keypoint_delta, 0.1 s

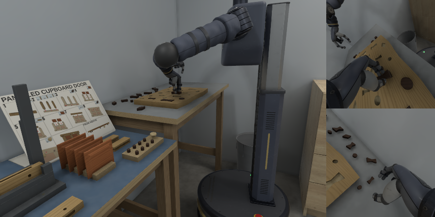R 105 161 1601, 0 100 0, -95 0 30, 50, tips 15 14 124, 23 80 125, 6 79 125, -10 40 66, -21 39 60. L 68 231 1189, 3 100 4, -53 6 -85, 11, tips 15 -33 124, 24 -58 125, 7 -58 125, -11 -42 56, -22 -42 51. Base. Camera 1133, -1 27 96, 100 5 0

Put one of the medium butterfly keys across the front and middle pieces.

R500499499t500501500i500500500m500500500r500500501l500500500 L502504508505500510494501492t501488496i499506498m499505498r500500500l501501501 B500500500
